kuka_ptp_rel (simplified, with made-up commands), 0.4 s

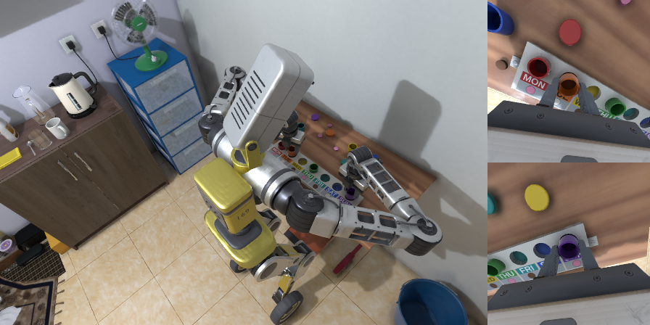R joints 70 52 -82 125 -105 90 -103, 344 -178 49, 0 0 -100, -8 -100 0, 37. L joints 89 42 -105 129 -106 80 -73, 334 132 49, 10 3 -100, 32 -95 0, 37. Torso joints 373. Base. Camera -236 -494 1047, 29 56 -78, 78 -61 -15

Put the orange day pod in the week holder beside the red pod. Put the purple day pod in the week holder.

R: PTP_REL {A1 -1.66, A2 -0.31, A3 -1.14, A4 -0.91, A5 -2.25, A6 -1.56, A7 -0.31}
R: GRIP(34.2)
L: PTP_REL {A1 -1.92, A2 -0.48, A3 -1.28, A4 -1.16, A5 -2.57, A6 -1.28, A7 0.06}
L: GRIP(33.9)
